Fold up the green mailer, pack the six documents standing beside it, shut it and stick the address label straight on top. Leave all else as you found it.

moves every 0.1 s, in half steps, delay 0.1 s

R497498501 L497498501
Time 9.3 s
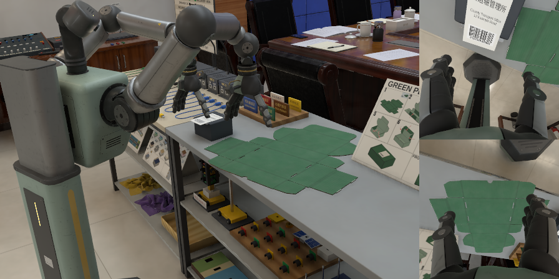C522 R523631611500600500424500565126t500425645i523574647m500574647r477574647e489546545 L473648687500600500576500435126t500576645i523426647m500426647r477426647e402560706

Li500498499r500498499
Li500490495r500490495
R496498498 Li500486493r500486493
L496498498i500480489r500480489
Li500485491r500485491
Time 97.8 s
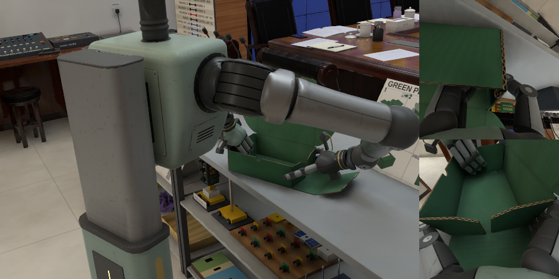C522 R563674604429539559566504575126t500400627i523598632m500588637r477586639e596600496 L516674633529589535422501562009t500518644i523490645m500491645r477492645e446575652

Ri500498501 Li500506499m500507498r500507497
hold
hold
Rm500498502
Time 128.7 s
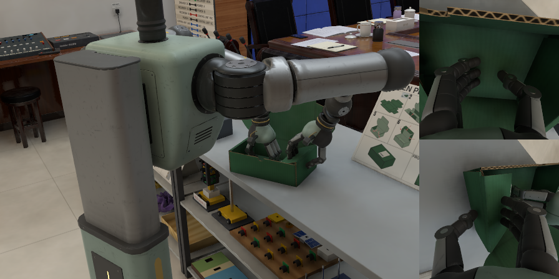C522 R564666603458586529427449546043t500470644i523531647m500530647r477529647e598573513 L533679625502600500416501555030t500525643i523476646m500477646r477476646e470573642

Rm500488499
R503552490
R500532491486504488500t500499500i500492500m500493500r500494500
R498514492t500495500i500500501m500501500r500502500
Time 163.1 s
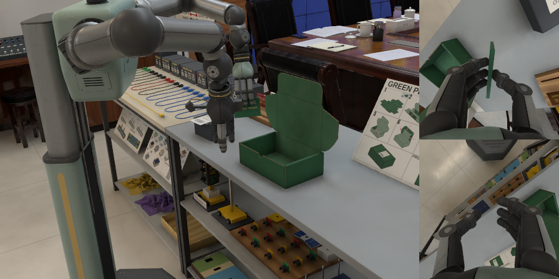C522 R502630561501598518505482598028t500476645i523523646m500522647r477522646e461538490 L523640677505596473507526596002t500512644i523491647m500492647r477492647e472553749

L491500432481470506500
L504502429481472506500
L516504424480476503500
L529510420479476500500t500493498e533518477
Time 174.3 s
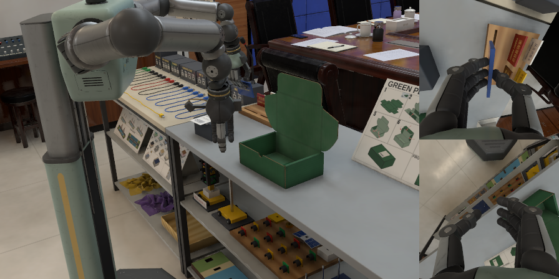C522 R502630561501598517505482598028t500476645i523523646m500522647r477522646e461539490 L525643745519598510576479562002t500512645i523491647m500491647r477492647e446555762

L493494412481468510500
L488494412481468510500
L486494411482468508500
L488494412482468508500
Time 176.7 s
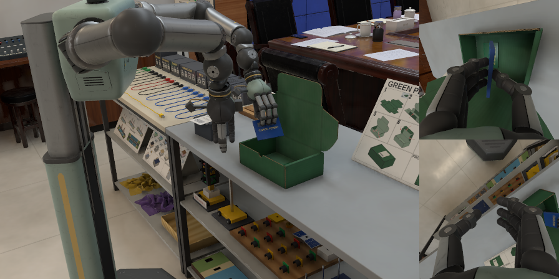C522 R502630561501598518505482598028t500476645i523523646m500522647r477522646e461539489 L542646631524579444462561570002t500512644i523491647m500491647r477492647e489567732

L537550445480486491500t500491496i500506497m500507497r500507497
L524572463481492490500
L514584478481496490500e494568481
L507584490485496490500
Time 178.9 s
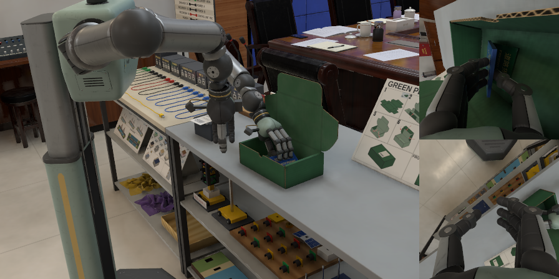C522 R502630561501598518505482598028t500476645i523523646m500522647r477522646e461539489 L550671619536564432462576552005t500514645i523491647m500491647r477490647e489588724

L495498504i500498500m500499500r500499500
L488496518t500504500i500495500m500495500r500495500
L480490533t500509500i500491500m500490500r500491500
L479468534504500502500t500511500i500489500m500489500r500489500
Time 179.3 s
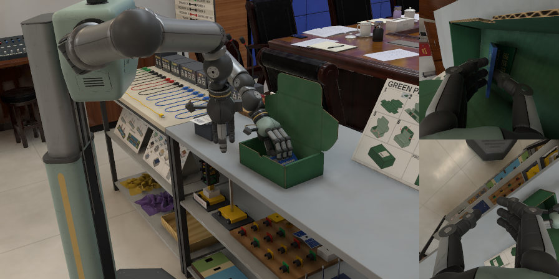C522 R502630561501598518505482598028t500476645i523523646m500522647r477522646e461539489 L548670622536564432462576552010t500516645i523488646m500488647r477487647e487587728

L483444527507502504500t500508500
L486420522512502507500t500504500e504438522
L483410523518504509500t500501500e510426515
L477416535520510509500t500499499e504426518
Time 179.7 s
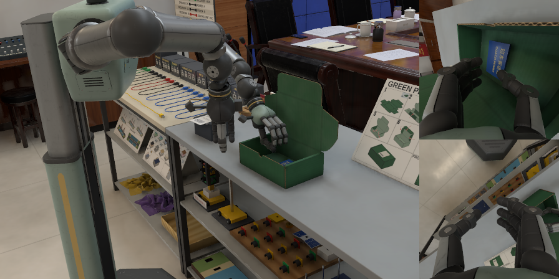C522 R502630561501598518505482598028t500476645i523523646m500522647r477522646e461539489 L545657628533570436460571557028t500525645i523478646m500478647r477478647e486575734

L465436552521516507500
L453458570524520506500t500499500
L445470582525524504500
L441478589525526504500
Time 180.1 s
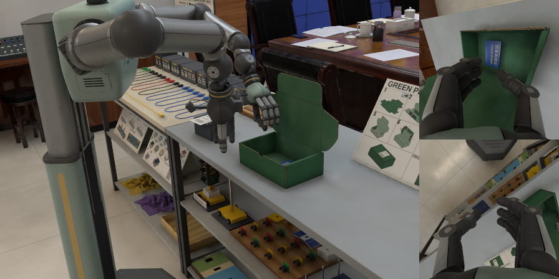C522 R502630561501598518505482598028t500476645i523523646m500522647r477522646e461539489 L535645642521582447466557575028t500524645i523478646m500478647r477478647e481564741

L443480590525526504500
L450482584523528503500e471462525
L460484583523528503500
L475488580524528502500
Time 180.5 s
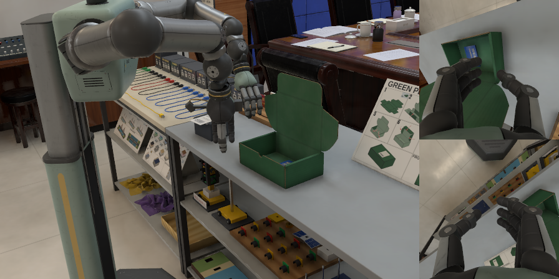C522 R502630561501598518505482598028t500476645i523523646m500522647r477522646e461539489 L524641661510590458482543588028t500524645i523478646m500478647r477478647e474556748

L491494577522530498500
L508498574521532495500
L519502574522532493500
L528504570520532493500
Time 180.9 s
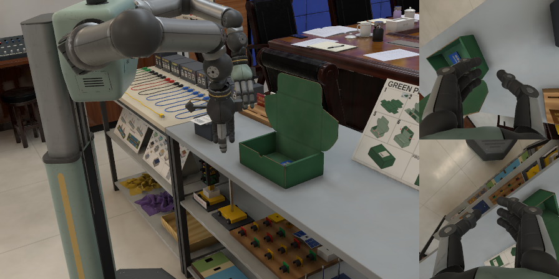C522 R502630561501598518505482598028t500476645i523523646m500522647r477522646e461539489 L524641675505595469501531595028t500524645i523478646m500478647r477478647e472553749

L534504568518530492500
L536504569518530492500e514484487
L536504569521532491500
L534506568521532491500
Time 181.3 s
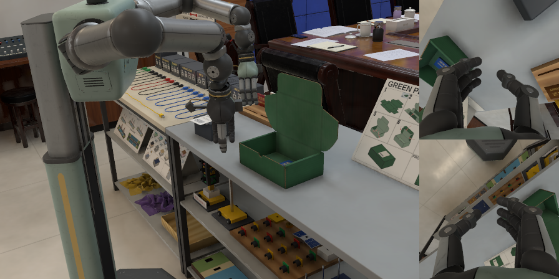C522 R502630561501598518505482598028t500476645i523523646m500522647r477522646e462538490 L531642691505598481525517595028t500524645i523478646m500478647r477478647e473550748

L534506568518532492500
L535504571518532492500
L534504568519532490500
L534506568519532490500
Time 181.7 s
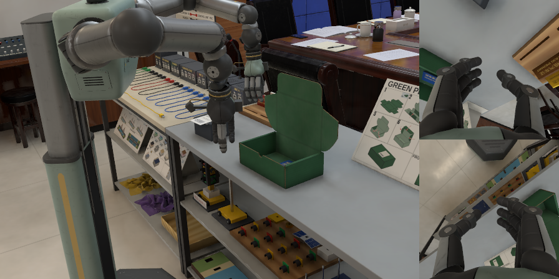C522 R502630561501598518505482598028t500476645i523523646m500522647r477522646e462538490 L539643706508599493548502588028t500524645i523478646m500478647r477478647e474550747

L534504568519532490500
L532504567519530490500e506492494
L534506568519530490500
L534504568518532492500
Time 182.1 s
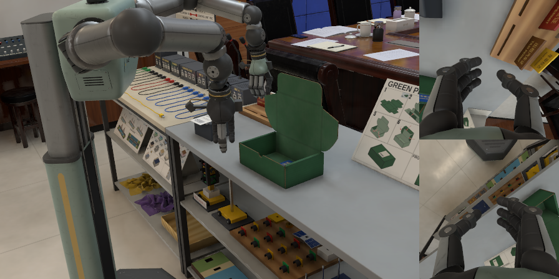C522 R502630561501598518505482598028t500476645i523523646m500522647r477522646e461539489 L547645722514599504567487573028t500524645i523478646m500478647r477478647e474549747

L532506567518532492500
L536512565516528491500
L540522560514522491500
L550542550507514495500e529532479
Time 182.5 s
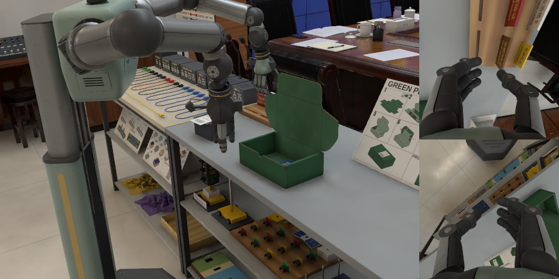C522 R502630561501598518505482598028t500476645i523523646m500522647r477522646e461539489 L555648737521597512581475554028t500524645i523478646m500478647r477478647e475550746

L554556538504506497500
L533540520
L509512505
hold
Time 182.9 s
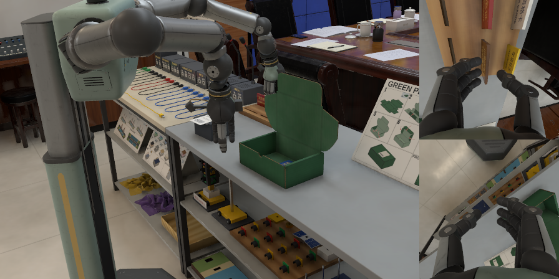C522 R503630561501598518505482598028t500476645i523523646m500522647r477522646e461539489 L564657744523596514583473549028t500524645i523478646m500478647r477478647e480556742

hold
hold
hold
L500498496
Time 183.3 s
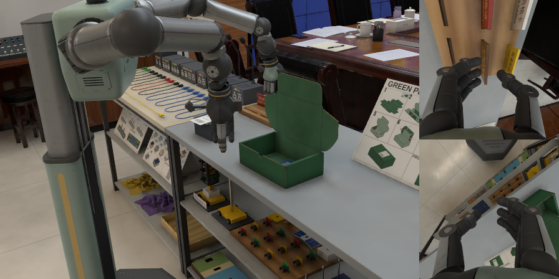C522 R502630561501598518505482598028t500476645i523523646m500522647r477522646e461539489 L564657744524596514582473550028t500524645i523478646m500478647r477478647e480556742

hold
hold
hold
hold
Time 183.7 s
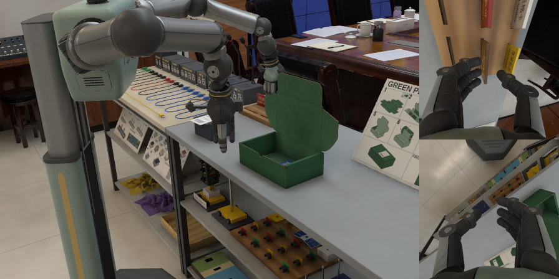C522 R502630561501598518505482598028t500476645i523523646m500522647r477522646e461539489 L564657743524596514582473550028t500524645i523478646m500478647r477478647e480556742

L499518502t500498500i500501500m500503499r500503499
L500538504500498500500t500495500i500505500m500506499r500506499
L499538502t500495500r500506500
L498526499t500495500i500505500m500505500r500505500
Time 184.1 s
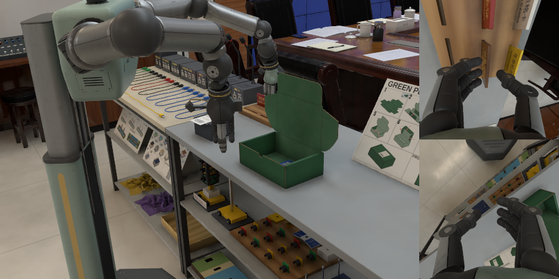C522 R502630561501598518505482598028t500476645i523523646m500522647r477522646e461539489 L564662744523596514582473550021t500521645i523480647m500482646r477481646e482559741

L496518500t500495500i500505500m500504500r500505500
L496512500t500495500i500505500m500504500r500505500
L498508499t500495500i500505500m500504500r500505500
L498504499t500495500i500505500m500504500r500505500
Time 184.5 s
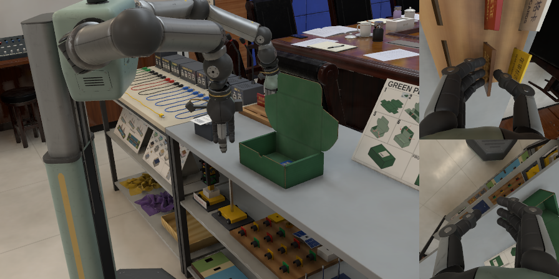C522 R502630561501598518505482598028t500476645i523523646m500522647r477522646e461539489 L564666744523596514582473550011t500516645i523486647m500487646r477487647e482561740

Lt500495500i500505500m500504500r500505500
Lt500497500i500505500m500504500r500501500
L498496499t500500499i500501500m500505500
Lt500495498i500502499m500501500r500503499
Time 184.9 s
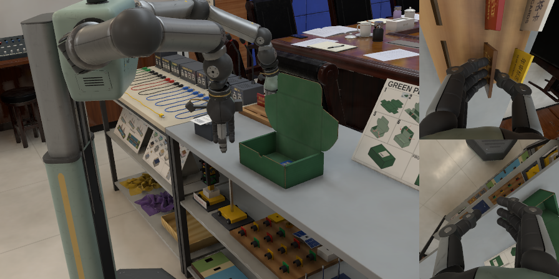C522 R502630561501598518505482598028t500476645i523523646m500522647r477522646e461539489 L564667744523596514582473550005t500514646i523490647m500490647r477490647e482561740

L498494499t500491496i500503498m500502498r500505498
L498490499t500487495i500505498m500504498r500507498
L498484499i500505498m500505498
L498478499m500505498r500507497
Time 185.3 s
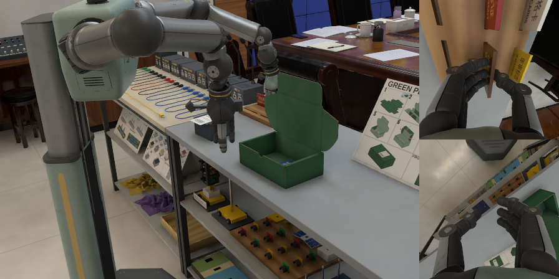C522 R502630561501598518505482598028t500476645i523523646m500522647r477522646e461539489 L564665744523596514582473550004t500512645i523490647m500490647r477490647e482560741

L497470501i500506498
L497458501t500490496
L498442499
L498434499
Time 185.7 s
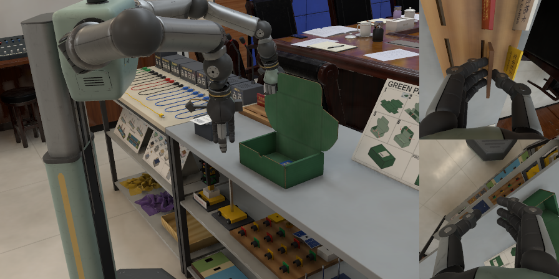C522 R502630561501598518505482598028t500476645i523523646m500522647r477522646e461539489 L564657744523596514582473550003t500511645i523490647m500490646r477491647e480556742

L498454499
L496484498
hold
hold
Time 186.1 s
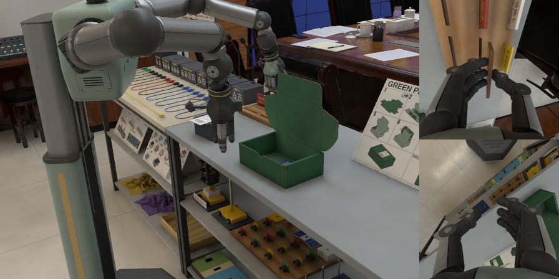C522 R502630561501598518505482598028t500476645i523523646m500522647r477522646e461539489 L564651744523596514582473550003t500511645i523490647m500490646r477491647e479554743

L473470483500498500500
L447444463497494501500
L443450445491484504500
L451474435486476509500e498486499
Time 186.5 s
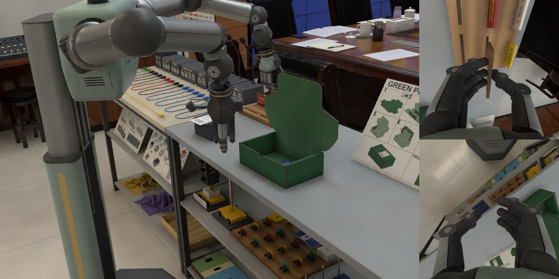C522 R502630561501598518505482598028t500476645i523523646m500522647r477522646e461539489 L556643737522597513579475556003t500511645i523490647m500490646r477491647e474551747

L459490428484472509500e509490491
L463496426482468508500
L461496429482468508500
L460494431482470508500
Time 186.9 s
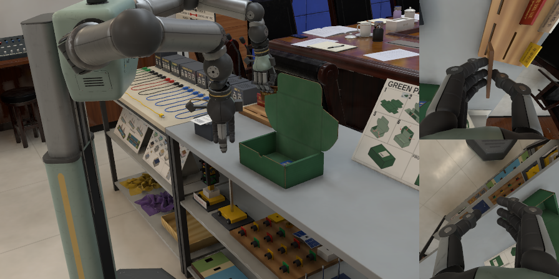C522 R503630561501598518505482598028t500476645i523523646m500522647r477522646e461539490 L548642721514599504565487575003t500511645i523490647m500490646r477491647e474550747

L458494430481470510500
L458496430481468510500
L459496428482468508500
L461494429482470508500
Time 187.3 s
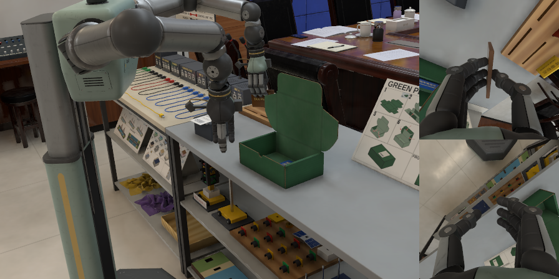C522 R502630561501598518505482598028t500476645i523523646m500522647r477522646e461539489 L539641704508599492543503590003t500511645i523490647m500490646r477491647e474551747

L459494428481470510500t500492497i500507497m500506498e499500502
L460494431482468508500
L458494430482468508500
L458496430480468507500
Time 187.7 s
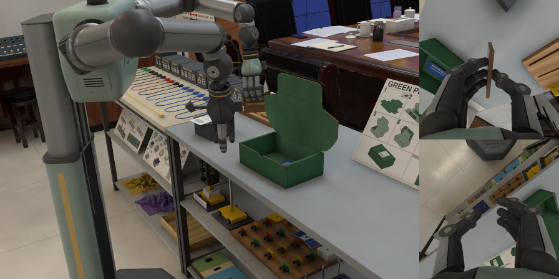C522 R502630561501598518505482598028t500476645i523523646m500522647r477522646e461539489 L530640688505598481520518596002t500511645i523490647m500490647r477491647e473552748

L460496431482470508500
L461496429481470510500
L468496428480470507500
L475498428480470507500
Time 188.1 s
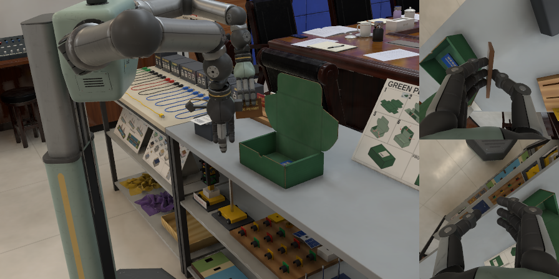C522 R502630561501598518505482598028t500476645i523523646m500522647r477522646e461539489 L524640674505595470499530595002t500511645i523490647m500490647r477491647e472556749

L488500425481472506500e514512491
L503502422480474503500e521512486
L518506419479474500500e526514477
L535508419478476499500
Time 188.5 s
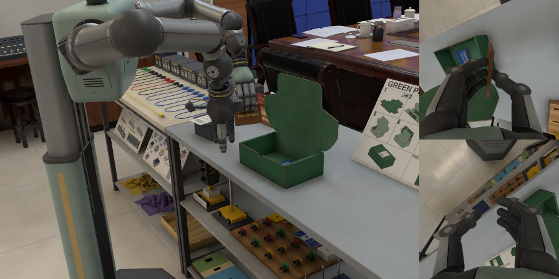C522 R502630561501598518505482598028t500476645i523523646m500522647r477522646e461539490 L525641657510590458479543588002t500511645i523490647m500490647r477491647e476558746

L545510415479478498500
L553512415480478496500
L555510414478476495500
L554512416478476495500
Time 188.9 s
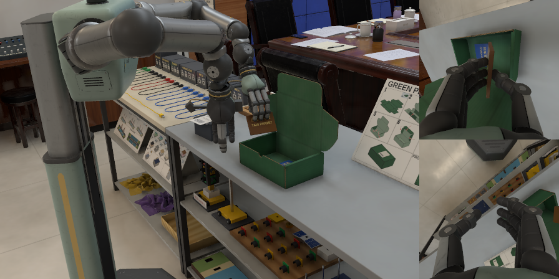C522 R502630561501598518505482598028t500476645i523523646m500522647r477522646e461539490 L538644636521581446464558573002t500511645i523490647m500490647r477491647e484565738

L551518418478480495500e534538454
L547528425478482495500
L536552446480486491500
L523572465481490490500
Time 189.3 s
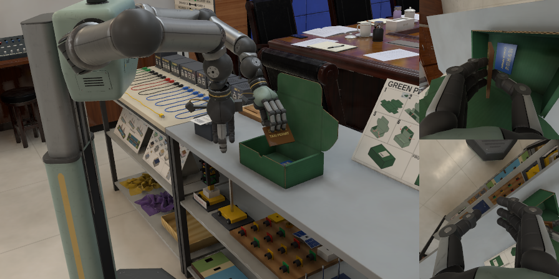C522 R502630561501598518505482598028t500476645i523523646m500522647r477522646e461539489 L547650622530573438459568560002t500511645i523490647m500490647r477491647e490575729

L513584480483494489500
L507582490485498490500e491560484
L501566498
L500542500497500496500
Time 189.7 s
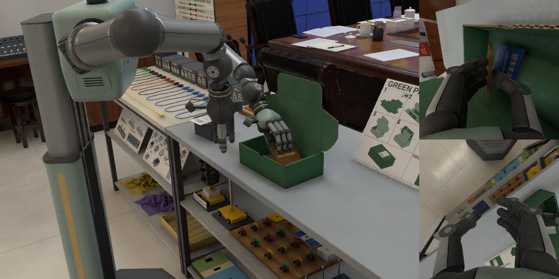C522 R502630561501598518505482598028t500476645i523523646m500522647r477522646e461539489 L550667619535565432461576552002t500511645i523490647m500490647r477491647e488587726

L500520500
hold
L496500503
Lt500492497m500506497
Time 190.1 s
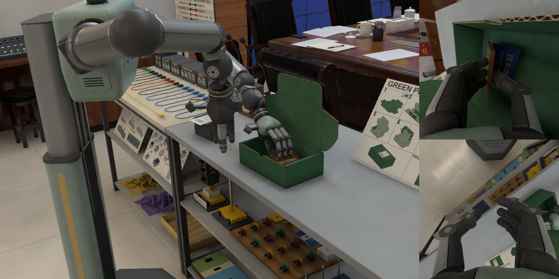C522 R502630561501598518505482598028t500476645i523523646m500522647r477522646e461539489 L550669619536564432462576552003t500511645i523490647m500490647r477491647e488589725

hold
hold
L499498502
L498498504
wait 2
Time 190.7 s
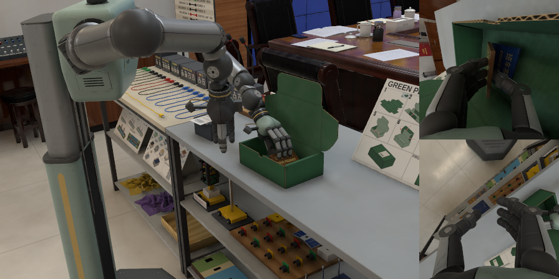C522 R502630561501598518505482598028t500476645i523523646m500522647r477522646e461539489 L550670619536564432462576552003t500511645i523491647m500491646r477491647e488589726

hold
Lt500496499i500503499m500503499r500503499
L498498504t500499500i500501500m500501500r500501500
L497498505t500501500i500499500m500499500r500499500
hold
L496498503t500501499i500499499m500499499r500499499
L494498506i500498500m500498500r500499500
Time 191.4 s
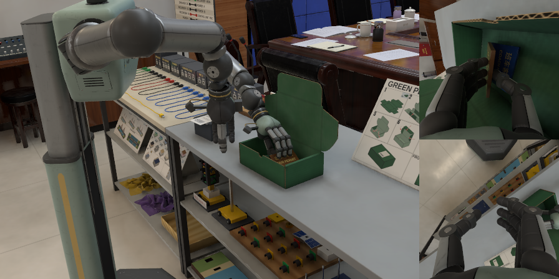C522 R502630561501598518505482598028t500476645i523523646m500522647r477522646e461539489 L550669620536564432462576552006t500513645i523489647m500489647r477489647e487589726

L488496518t500505500i500495500m500495500r500495500
L481490531t500509500i500492500m500492500r500492500
L478468533504500502500t500510500i500490500m500490500r500490500
L480444528509500505500m500493500
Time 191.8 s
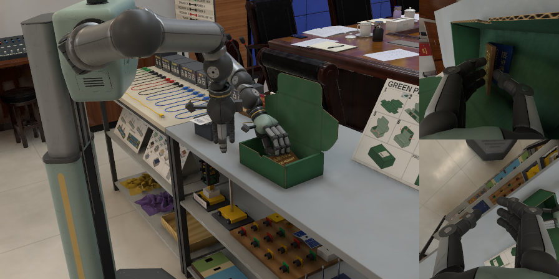C522 R502630561501598518505482598028t500476645i523523646m500522647r477522646e461539489 L547668625536565433462576553017t500518645i523484646m500484646r477484647e484586731

L486420522512502507500e505442521
L486412522516506509500e510430515
L477418535520510509500e504430518
L463440553523516508500e496438520
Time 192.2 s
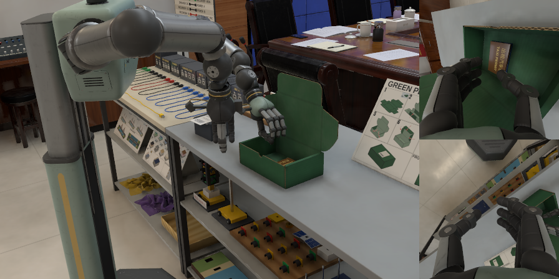C522 R502630561501598518505482598028t500476645i523523646m500522647r477522646e461539489 L542650631530574440460567562028t500524645i523478647m500478646r477478647e484573736

L453458570524520506500
L445472582524524506500
L442480587525528504500
L441480589525528504500
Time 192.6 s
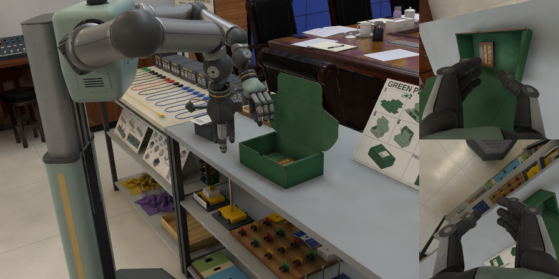C522 R502630561501598518505482598028t500476645i523523646m500522647r477522646e461539489 L532643646519583448468555577028t500524645i523478647m500478646r477478647e478563744

L451484587523528503500
L462486588524528502500
L472490590523530499500e476472519
L483494591522530498500e478474515
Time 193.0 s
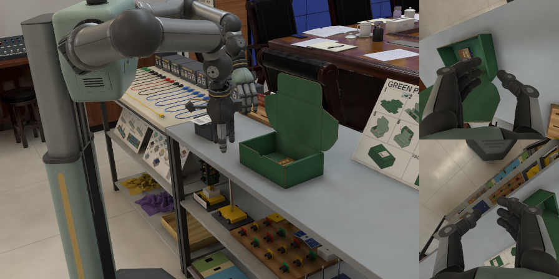C522 R502630561501598518505482598028t500476645i523523646m500522647r477522646e461539489 L523640665509591461485540590028t500524645i523478647m500478646r477478647e470557750

L497498594522530496500
L510500596522530493500
L517502595520532493500
L519504596520532493500
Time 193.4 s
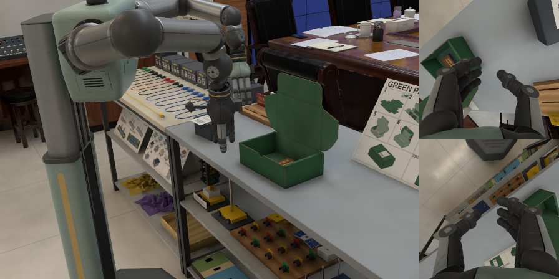C522 R502630561501598518505482598028t500476645i523523646m500522647r477522646e461539489 L523640686505596473508526596028t500524645i523478647m500478646r477478647e466555753

L520502595520532493500
L521502593518532492500
L521504595518532492500e489494508
L520504597519532490500e487490507
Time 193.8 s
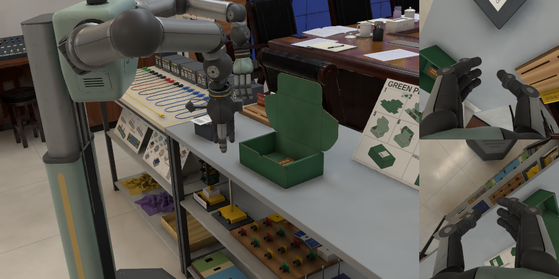C522 R502630561501598518505482598028t500476645i523523646m500522647r477522646e461539489 L527641707505599485532513594028t500524645i523478647m500478646r477478647e462554755

L519502596521532491500
L520502595521532491500
L519502592518530492500
L519502596519530490500
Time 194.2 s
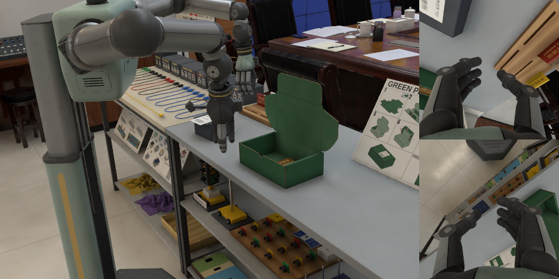C522 R502630561501598518505482598028t500476645i523523646m500522647r477522646e461539489 L532642728510599497554497584028t500524645i523478647m500478646r477478647e459554757

L519502596519532490500
L520502595519532490500
L518504594519532490500
L519506592520530493500
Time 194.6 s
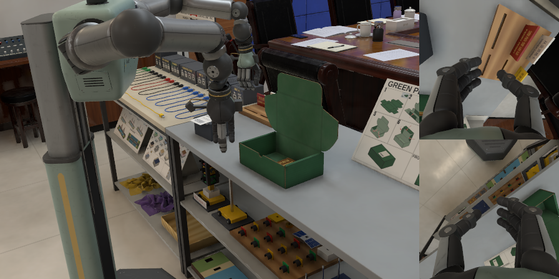C522 R502630561501598518505482598028t500476645i523523646m500522647r477522646e461539489 L536643749517598507572483568028t500524645i523478647m500478646r477478647e454555759

L525516584517526493500e504498497
L534530573513520493500
L544550553507512495500
L546564536504506497500
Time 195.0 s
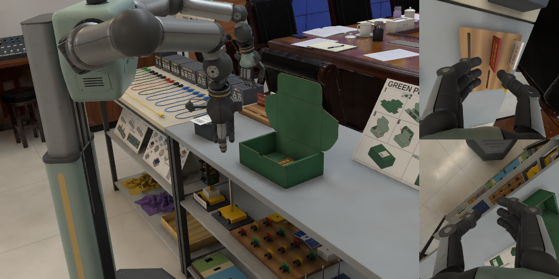C522 R502630561501598518505482598028t500476645i523523646m500522647r477522646e461539489 L542649767522596514581474552028t500524645i523478647m500478646r477478647e458556757

L532544517
hold
hold
hold
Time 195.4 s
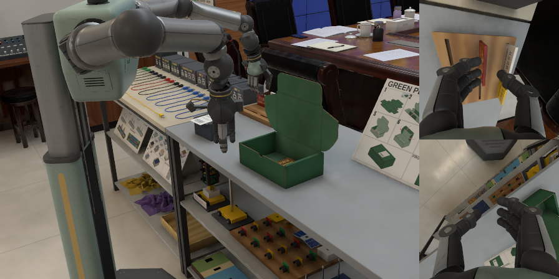C522 R503630561501598517505482598028t500476645i523523646m500522647r477522646e461539489 L548657771523596514582473550028t500524645i523478647m500478646r477478647e463558755

hold
hold
L500500496
L500498496
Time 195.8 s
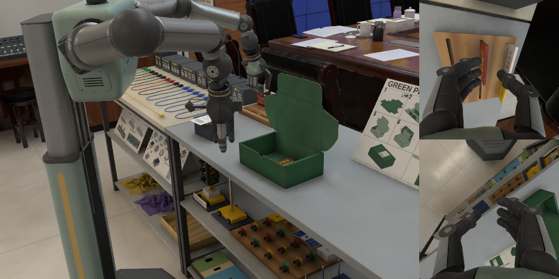C522 R502630561501598518505482598028t500476645i523523646m500522647r477522646e461539490 L548657771523596514582473550028t500524645i523478647m500478646r477478647e463558755

hold
L497496496
hold
hold
